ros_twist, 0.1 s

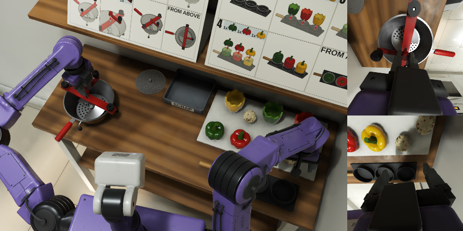R 408 -398 108, 0 0 -100, 0 -100 0, 94. L 521 330 152, 0 0 -100, -95 31 0, 20. Base. Camera -131 -185 1268, 48 15 -87, 22 -97 -4

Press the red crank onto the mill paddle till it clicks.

right_twist: {linear: {x: 0.000, y: 0.000, z: 0.000}, angular: {x: 0.00, y: 0.00, z: 0.00}}
right_gripper: {position: 0.094}
left_twist: {linear: {x: -0.001, y: 0.000, z: -0.022}, angular: {x: 0.00, y: 0.00, z: 0.00}}
left_gripper: {position: 0.000}
cmd_vel: {linear: {x: 0.000, y: 0.000}, angular: {z: 0.00}}
